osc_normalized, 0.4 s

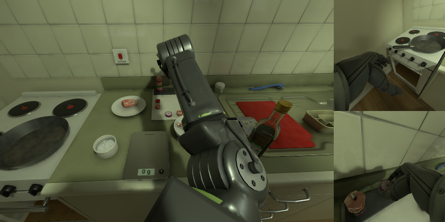R 496 -756 124, 39 -9 -91, -24 -97 0, 20, tips 13 17 104, 12 60 105, 6 38 53, -8 36 47, -18 35 43. L 459 294 211, 9 -46 -88, -98 -18 0, 72, tips 13 3 104, 18 -82 105, 4 -82 105, -11 -82 102, -23 -83 89. Base. Head -58 40. Camera 98 -72 498, 41 -65 -64, -85 -53 0

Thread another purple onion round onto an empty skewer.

[-0.001, 0.002, -0.405, 0.000, 0.000, 0.000, 0.88, -0.012, 0.002, -0.001, 0.000, 0.000, 0.000, 0.000, 0.000, 0.000, 0.000, 0.000, 0.000, 0.000, 0.000, 0.000, 0.000, 0.000, 0.000, 0.000, 0.000, 0.000, -0.80, 0.000, 0.000, 0.000, 0.000, 0.000, 0.000, 0.000, 0.000, 0.000, 0.000, 0.000, 0.000, 0.000, 0.000, 0.000, 0.000, 0.000, 0.000, 0.000, 0.000]
